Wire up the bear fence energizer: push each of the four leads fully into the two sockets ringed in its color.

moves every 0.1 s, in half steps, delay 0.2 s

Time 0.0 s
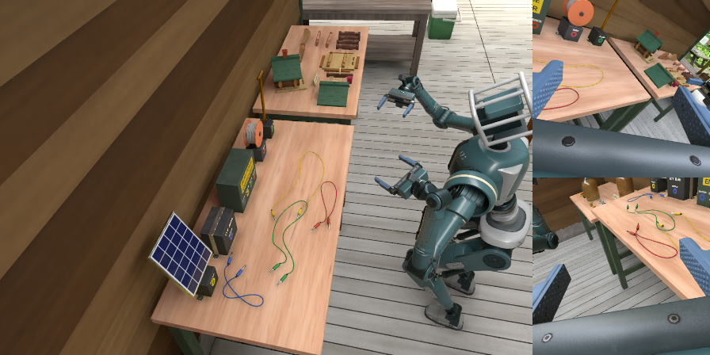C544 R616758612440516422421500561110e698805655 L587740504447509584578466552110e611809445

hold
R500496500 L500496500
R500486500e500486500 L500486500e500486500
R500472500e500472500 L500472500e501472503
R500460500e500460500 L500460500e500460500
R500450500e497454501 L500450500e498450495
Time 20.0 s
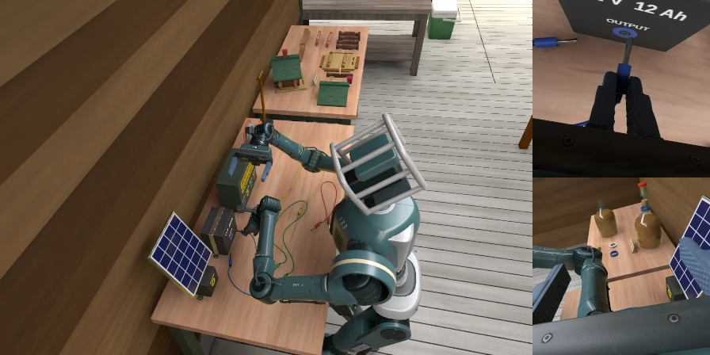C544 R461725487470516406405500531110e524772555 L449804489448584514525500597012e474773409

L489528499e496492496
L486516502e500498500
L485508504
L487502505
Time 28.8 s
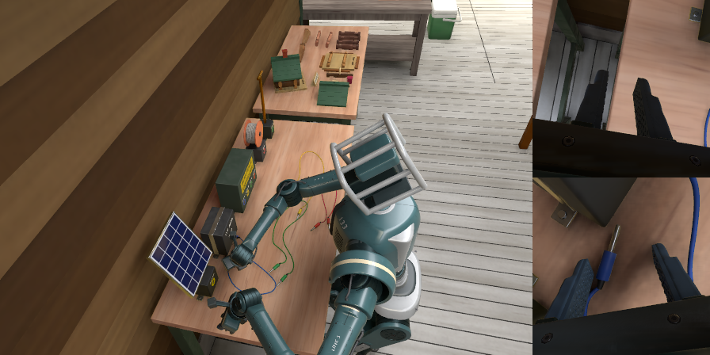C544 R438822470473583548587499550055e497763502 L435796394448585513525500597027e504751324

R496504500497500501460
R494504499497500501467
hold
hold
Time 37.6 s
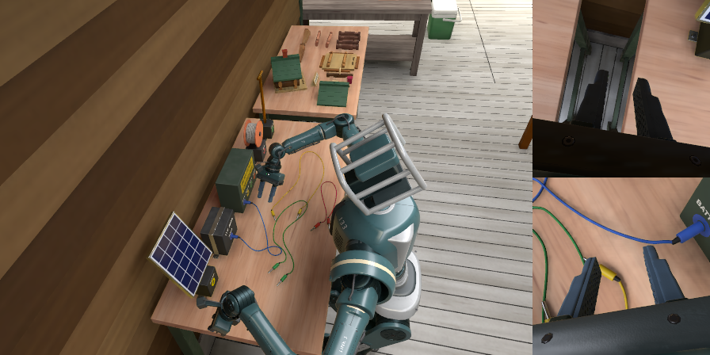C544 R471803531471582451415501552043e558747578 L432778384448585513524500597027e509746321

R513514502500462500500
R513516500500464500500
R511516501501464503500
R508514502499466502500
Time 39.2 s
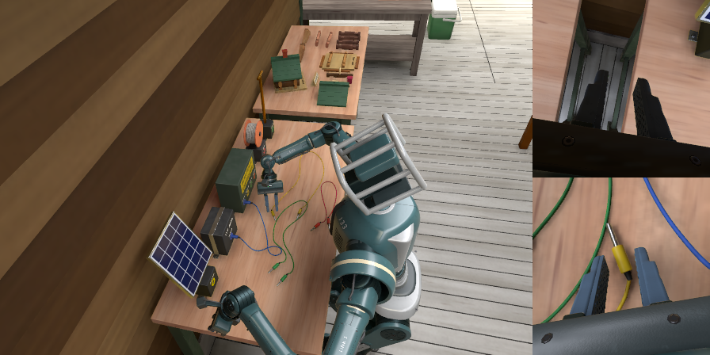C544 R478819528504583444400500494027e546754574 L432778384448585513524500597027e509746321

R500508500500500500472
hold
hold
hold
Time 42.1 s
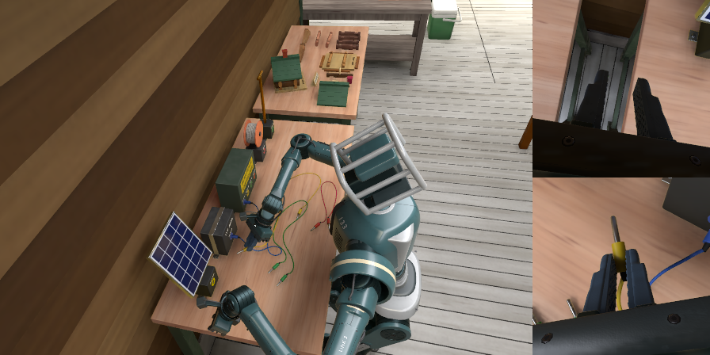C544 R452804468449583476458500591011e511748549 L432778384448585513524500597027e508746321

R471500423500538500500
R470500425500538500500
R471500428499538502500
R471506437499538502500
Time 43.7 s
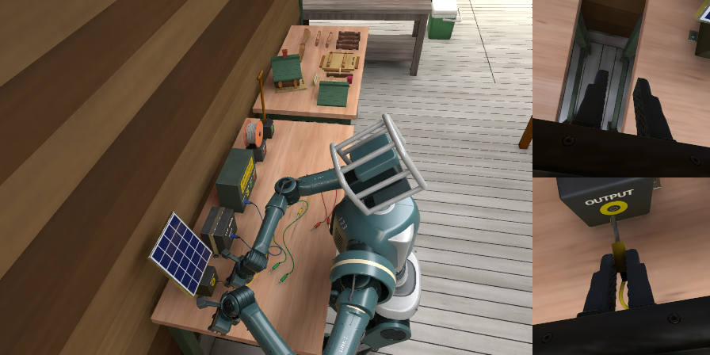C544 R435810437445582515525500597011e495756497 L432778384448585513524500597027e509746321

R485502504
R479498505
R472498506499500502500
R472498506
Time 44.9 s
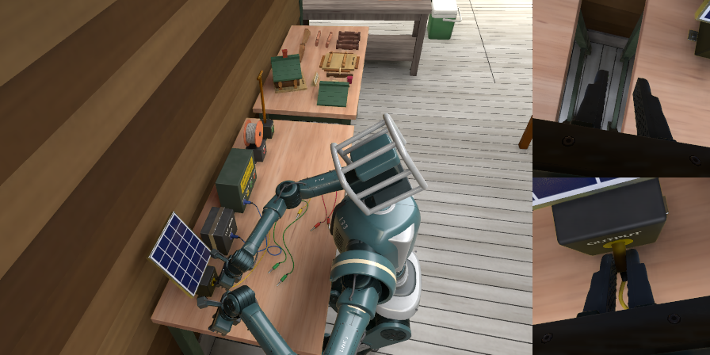C544 R426813440446583514526500597011e496757494 L432778384448585513524500597027e509746321

hold
hold
hold
R505498498500500500515
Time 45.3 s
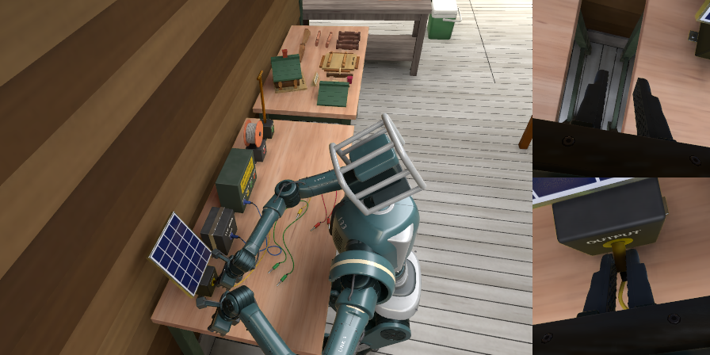C544 R426813440445582514525500597011e496757495 L432778384448585513524500597027e508746321

hold
hold
R502498501
hold
hold
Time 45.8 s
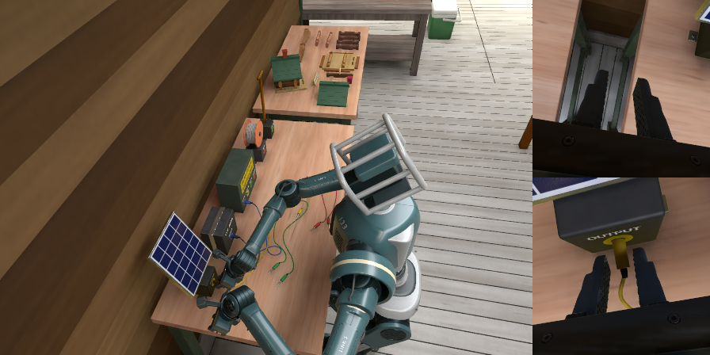C544 R427812439444582514525500597026e496757495 L432778384448585513524500597027e509746321

R508490497
R521468495500498500500
R541452494501490498500
R569448492501478498500
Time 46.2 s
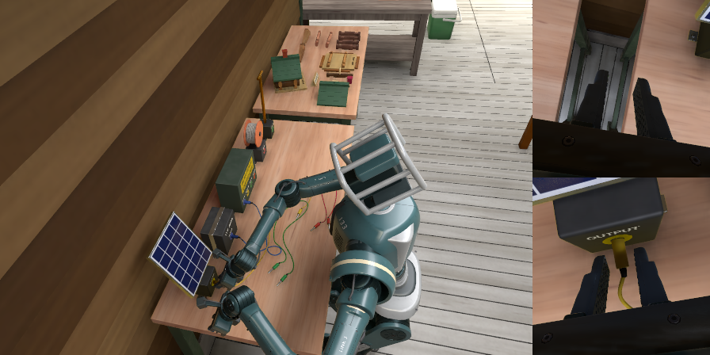C544 R427811439445582514525500597026e496756496 L432778384448585513524500597027e509746321

R581462513501470498517
R577480547502464496500e508480606
R570496575502462496500
R567504586502464496500
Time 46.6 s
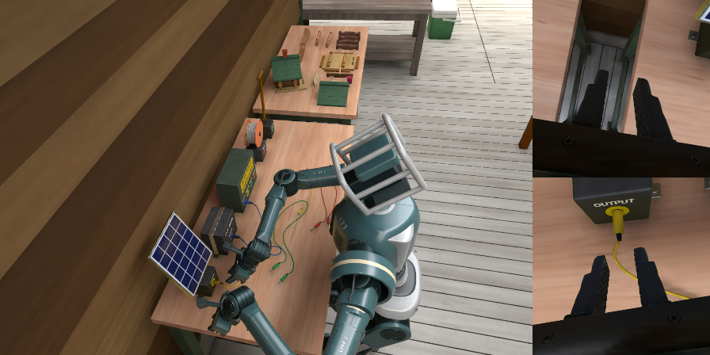C544 R440801439443582506511500599026e495751507 L432778384448585513524500597027e509746321

R567508589502464496500
R565506590500464496500
R565506590500464496500
R567506591502464496500e585484613
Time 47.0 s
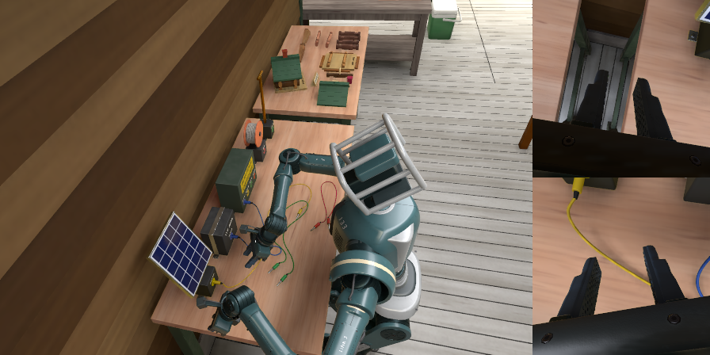C544 R455800457444583491483499599043e502749534 L432778384448585513524500597027e509746321

R567506591501464498500 Le497494501
R565504590499464497500
R565506590499464497500
R565506590501464498500
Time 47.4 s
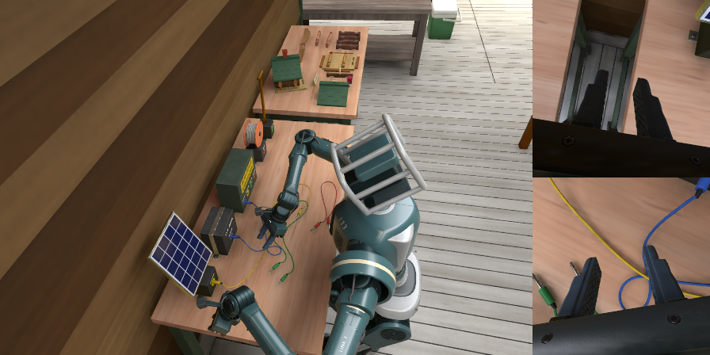C544 R469801476450584478457499590043e520747559 L432778384448585513524500597027e509746321

R564504592501464498500
R564504592501464498500
R564506592501464498500
R564510592503464499500
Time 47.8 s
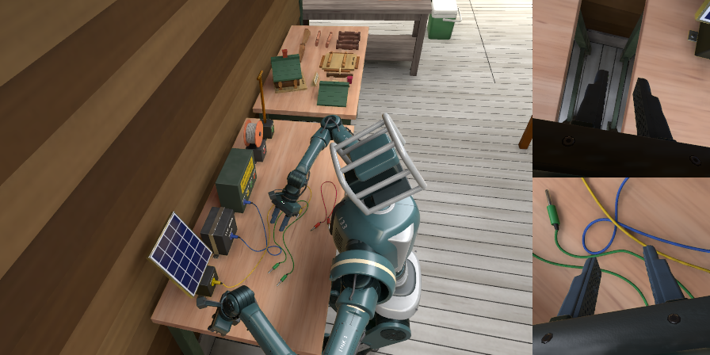C544 R484802496459584465434499575043e549745576 L432778384448585513524500597027e509745321

R565516590503462499500
R565524590503462499500
R559526580501466498500
R545524562501474498500
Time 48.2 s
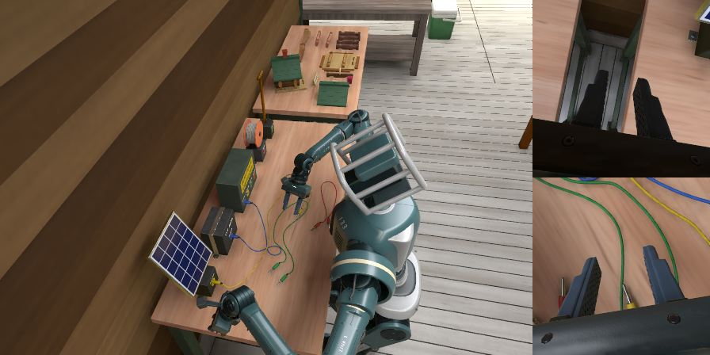C544 R498805516471585456416500555043e577744579 L432778384448585513524500597027e509745321

R528518538503482499500
R513508515
R503502504
hold
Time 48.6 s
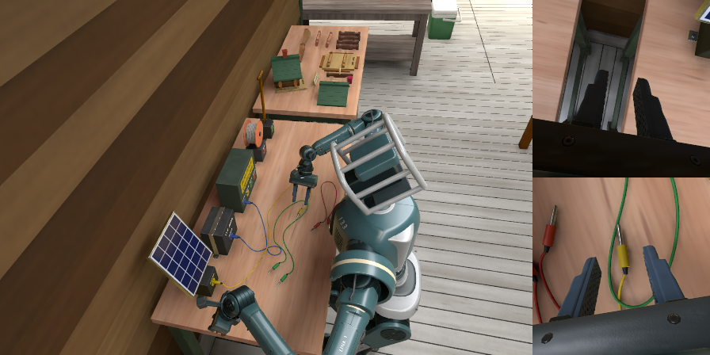C544 R508809530481586452407500537043e588744577 L432778384448585513524500597027e509745321

hold
R498516499500506500476
R496534498500510500500
R496544498500512500500
R497544501500510500500
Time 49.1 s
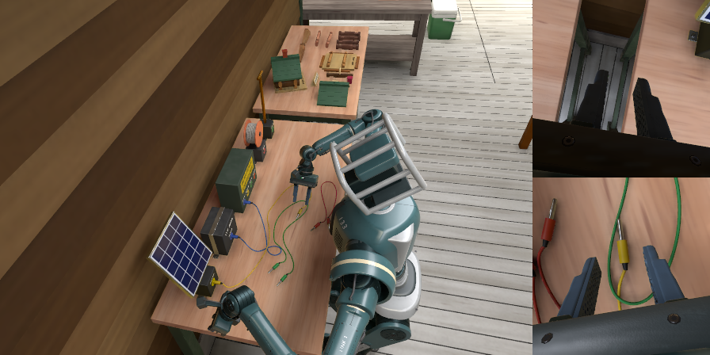C544 R509811530481586452408500538043e588744577 L432778384448585513524500597027e509745321

R499536497500506500500
R496526494
R495516491
R498508490
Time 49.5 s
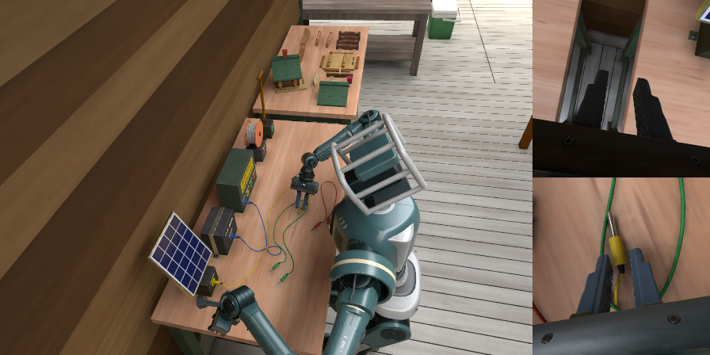C544 R508820530478586454410500544019e586745578 L432778384448585513524500597027e509745321

R498508490
R498508490500500500481
hold
hold
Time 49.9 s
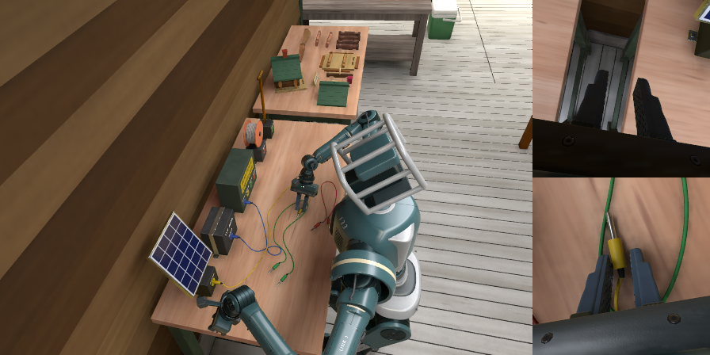C544 R508821529477586454410500544019e585745578 L432778384448585513524500597027e509745321

hold
hold
hold
R489490495499506502500
R486472497499512502500
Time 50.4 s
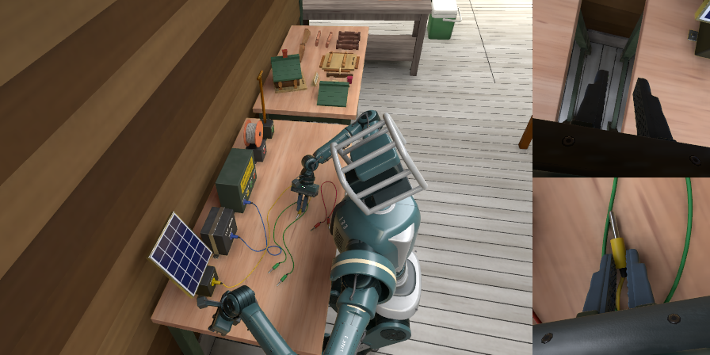C544 R508821529478586455410501544012e585745578 L432778384448585513524500597027e509745321

R487456503499522502500
R485450508498532499500
R482454509498536499500
R477458511500536500500
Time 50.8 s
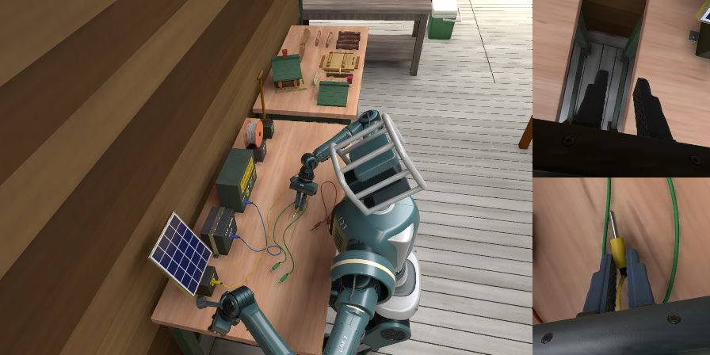C544 R506816528473586457415500553012e587744578 L432778384448585513524500597027e509745321

R473464514500536500500
R471472514498536499500
R464480518498536499500
R460484518500536500500
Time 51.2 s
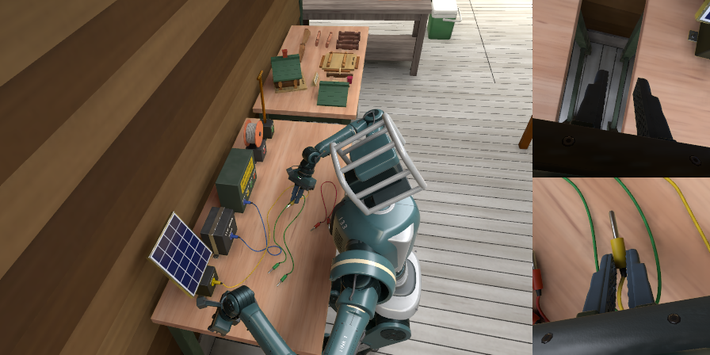C544 R501807531462586466433500574012e590743577 L432778384448585513524500597027e509745321

R456490521500536500500
R455494523500536500500
R453498523501536498500
R453500523501536498500e453496506 Le498500499
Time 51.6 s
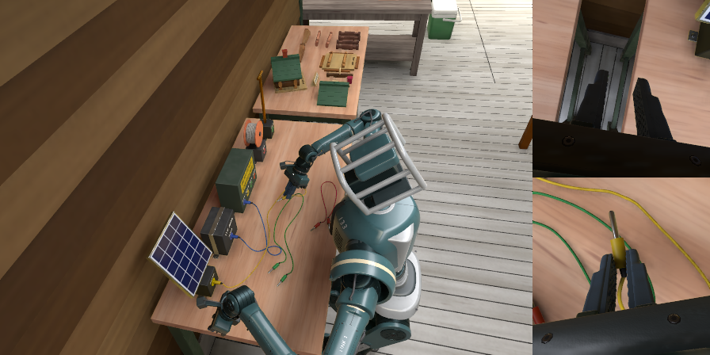C544 R492803535454586477455500589012e585743578 L432778384448585513524500597027e509745321

R452500525500538500500e453494506
R452500525500538500500e453496501
R454502524500536500500e451500500
R454502526500536500500
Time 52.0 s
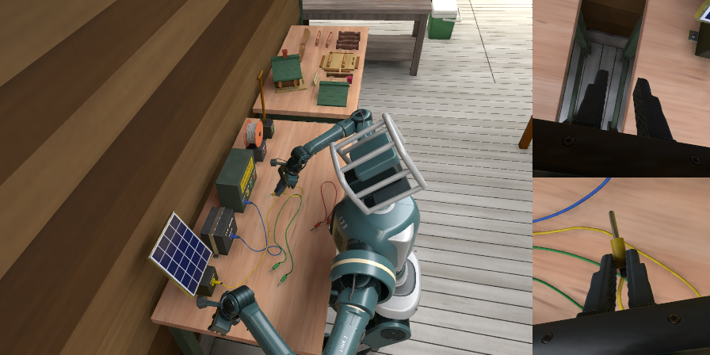C544 R482803540450586490482500598012e575743579 L432778384448585513524500597027e509745321

R454504526500536500500
R455506523501534498500
R463508517501528498500
R472510511500522500500
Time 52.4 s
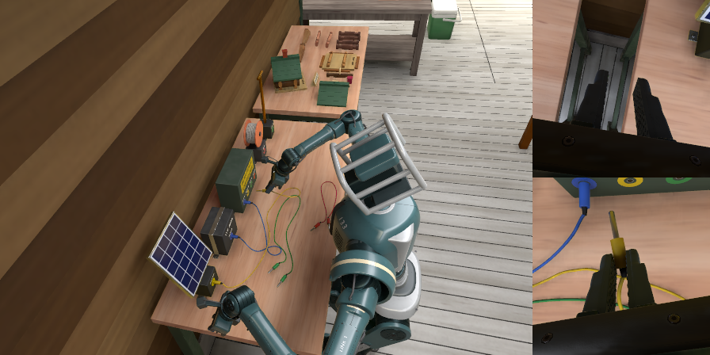C544 R472803546450586504509500600012e564743579 L432778384448585513524500597027e509745321

R486506506
hold
hold
hold
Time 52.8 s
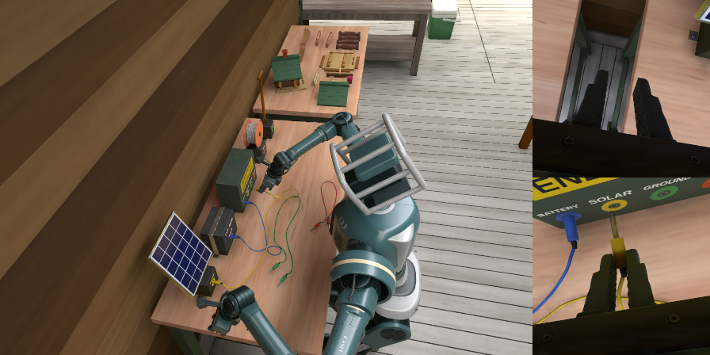C544 R465805549451586512525500597012e557744578 L432778384448585513524500597027e509745321

R497516501500502500500
R495532502
R490536502
R489528504
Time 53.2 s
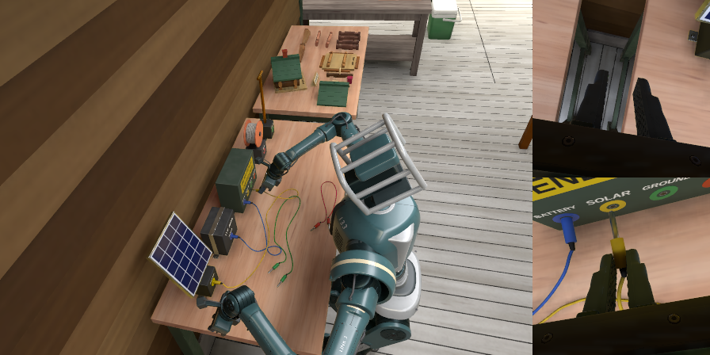C544 R465808549451586513526500597012e556744578 L432778384448585513524500597027e509745321

R487516503
R487506503
R485502504502500501500
R482500505e484492496
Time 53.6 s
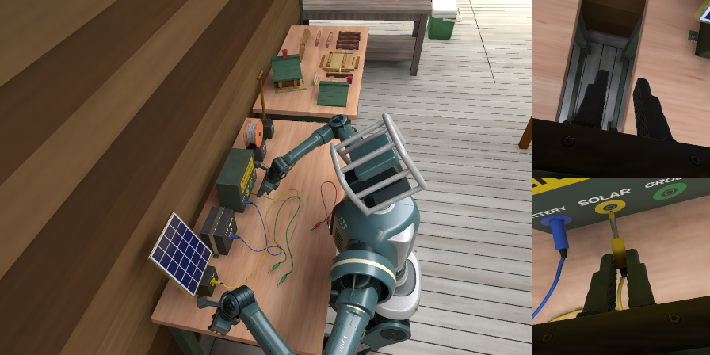C544 R463813550451586513526500597012e554746577 L432778384448585513524500597027e509745321

R477498506e482492496
R474500507
R474500507
R474500507
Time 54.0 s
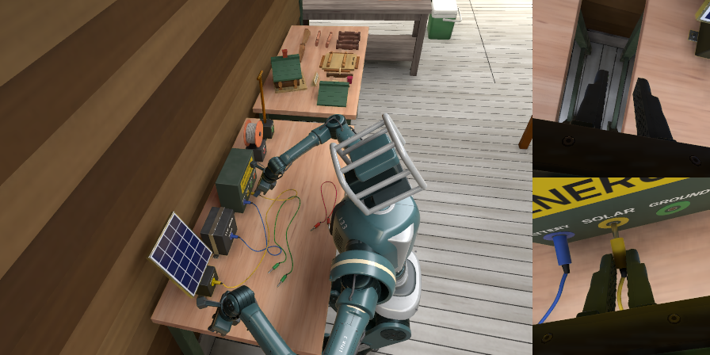C544 R458813551451586513526500597012e550746576 L432778384448585513524500597027e509746321

R471500508
R474500507
R481500506
R491500505 L497504501499500497500
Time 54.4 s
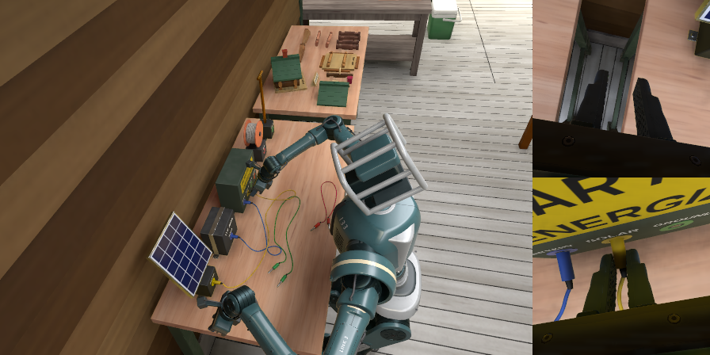C544 R455813551453587513526500597012e547746575 L433777384448584513524500597027e509746321

R499500502
R507500499 L497500501
hold
hold
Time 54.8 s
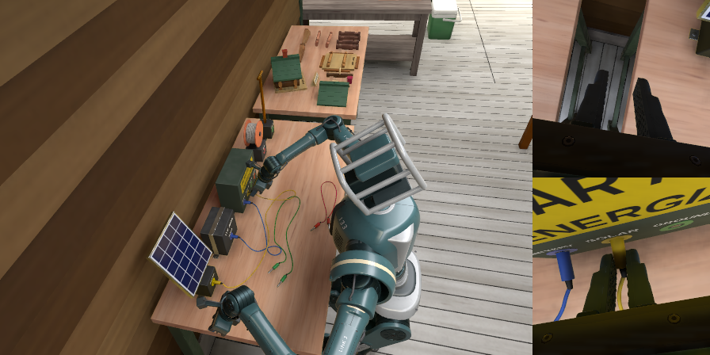C544 R455813551452587513526500597012e547746575 L432778384449585513524500597027e508746321

R505500498
hold
R507500499500500500515
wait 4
R503498499
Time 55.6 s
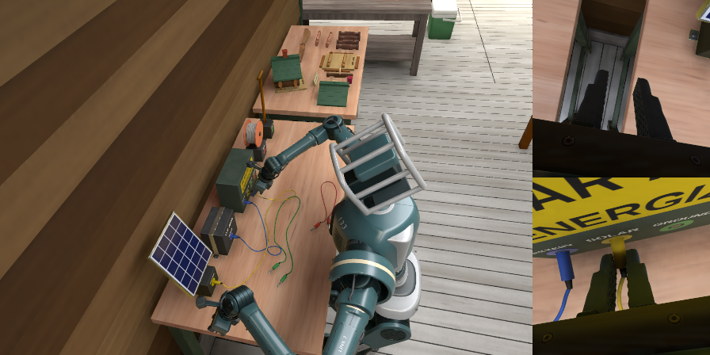C544 R455813551451586513526500597012e548746575 L432778384449585513524500597027e508746321

R501496498
R511482496
R526464493500498500500
R546450483500488500500
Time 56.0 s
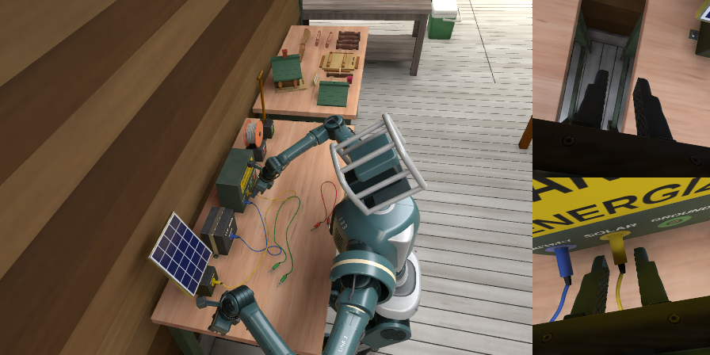C544 R456812551451586513526500597027e549746575 L432778384449585513524500597027e508746321

R562450468498478499517
R556466441498472499500
R540484415500468500500
R525498399500468500500e479494497
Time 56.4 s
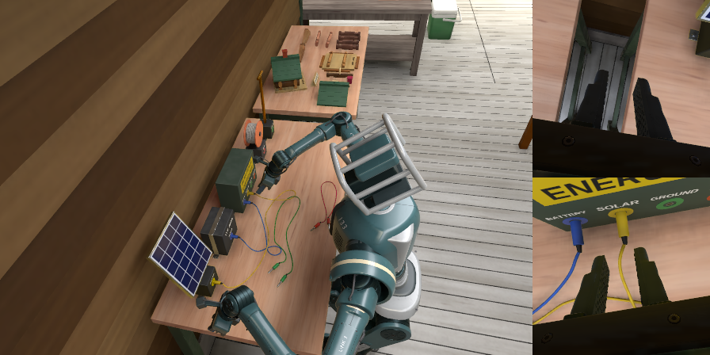C544 R466803547450586509517500598027e558743578 L432778384449585513524500597027e508746321

R517504393500470500500e460496491
R515506393500470500500e452500489
R517506394500470500500e445502484
R516506396500470500500
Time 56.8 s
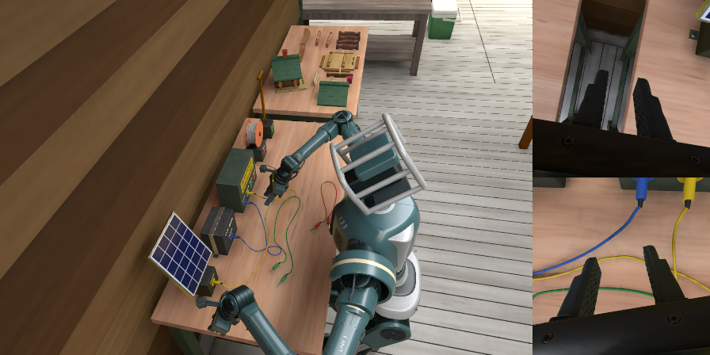C544 R472801527449586497494500600044e556742577 L432778384449585513524500597027e508745321

R514506395500470500500
R515506393498470499500
R517506394498470499500e428502465
R516510396500470500500
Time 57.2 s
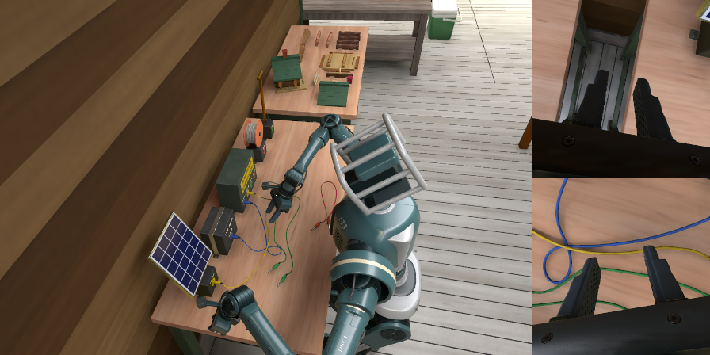C544 R475802503451586486472499596044e543744573 L432778384449585513524500597027e508745321

R515516398500470500500
R516522401500470500500
R516524405500472500500e435516446
R514522422499478502500
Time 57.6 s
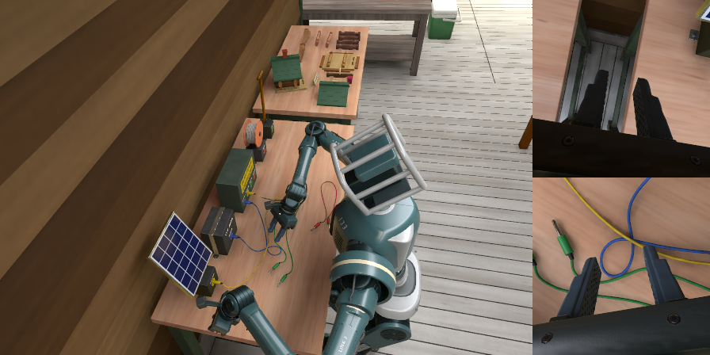C544 R479804480456586475451500587044e527745564 L432778384449585513524500597027e508746321

R510518445499484502500
R505510471500490500500
hold
R500500500
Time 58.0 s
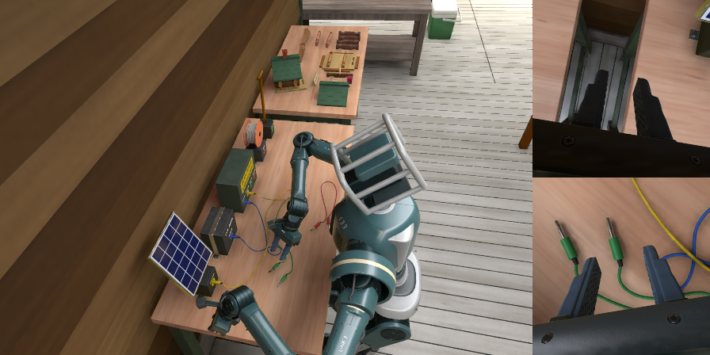C544 R481809463460586468437499577044e515749554 L432778384449585513524500597027e508745321

hold
R498504499498500499482
R492522494498498499500
R487540489500496500500
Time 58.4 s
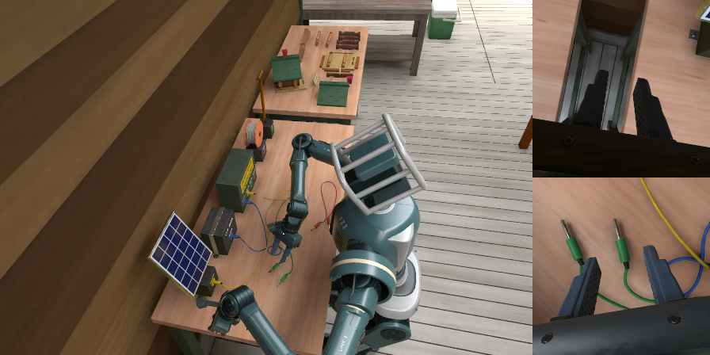C544 R482810462461586467435500576044e514750553 L432778384449585513524500597027e508745321

R487548489500496500500
R492546494
R496534498499498502500e500516496
R500520500
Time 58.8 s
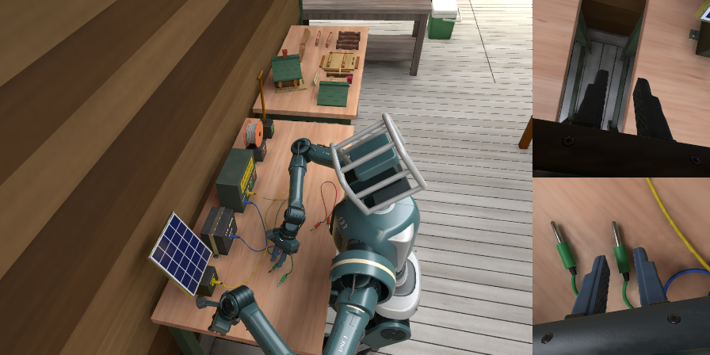C544 R479818460462586466433500575026e514754551 L432778384449585513524500597027e508745321

R500508500
hold
R500508500501500498474
hold
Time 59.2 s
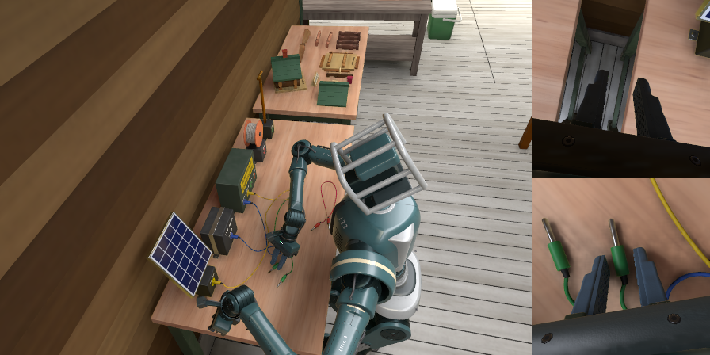C544 R479821460461585465433500574026e514757551 L432778384449585513524500597027e508745321

hold
hold
hold
hold
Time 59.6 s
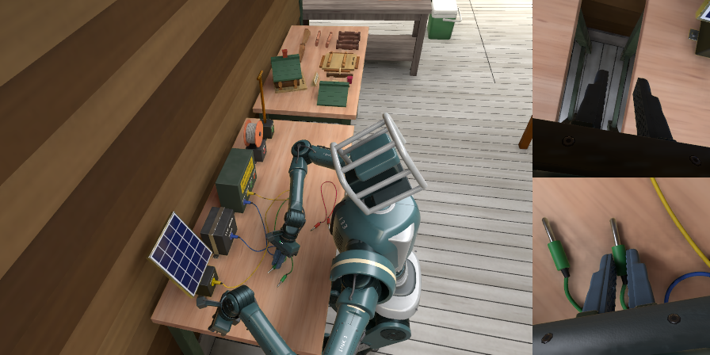C544 R479821460461585465433500574012e514756551 L432778384449585513524500597027e508745321

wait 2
R498486504501504498500
R497460510501508498500
R497428525500516500500
R495416547500524500500e522450533
R492434574500528500500e541456547
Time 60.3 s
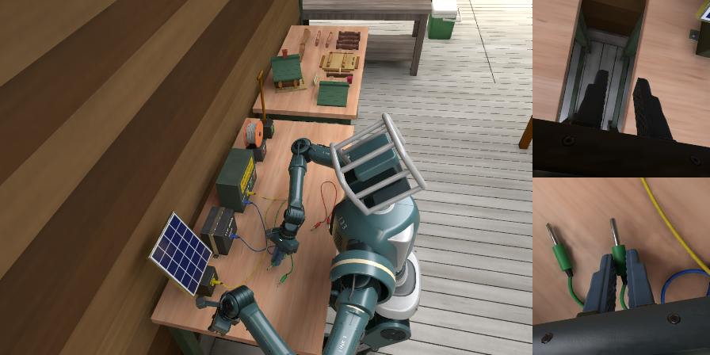C544 R479815462461586467436500577012e514754552 L432778384449585513524500597027e508745321

R489462595500530500500e559472556
R490482606500530500500e573482560
R491494609500526500500e581490558
R491500609500526500500e581492549
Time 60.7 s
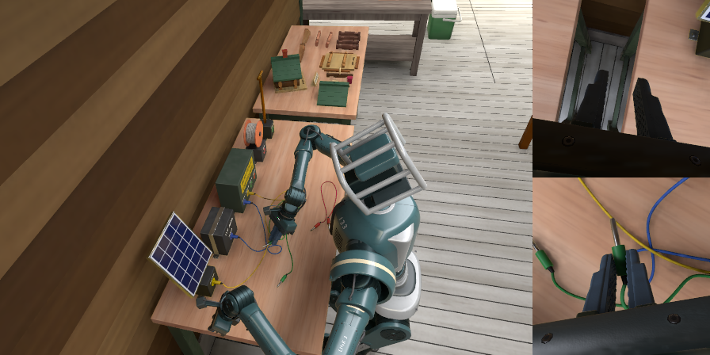C544 R477803479454585476454501589012e523746561 L432778384449585513524500597027e508745321

R491502609500526500500
R490500611500526500500
R490502611500526500500
R491502609500526500500
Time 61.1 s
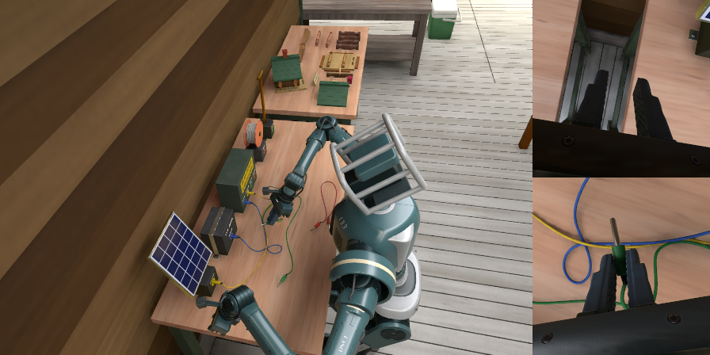C544 R475803503450586485472501596012e540744572 L432778384449585513524500597027e508745321

R491500609502526501500
R492500612502526501500
R492500610500526500500e551492510
R492500610500526500500e544492506
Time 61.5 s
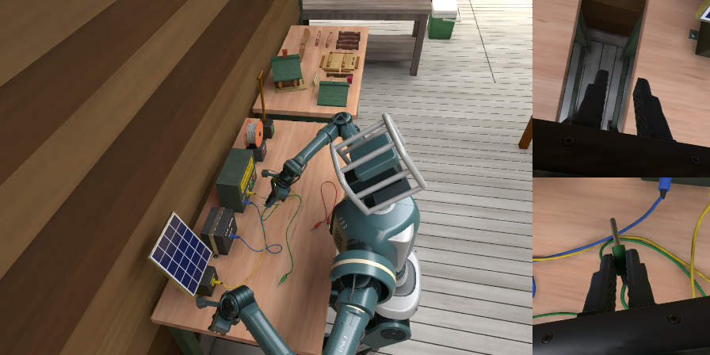C544 R473803527448585495492500600012e556744578 L432778384449585513524500597027e508746321

R491502609500526500500e534496503
R488512601500526500500
R484522590502526501500
R481534560502520501500
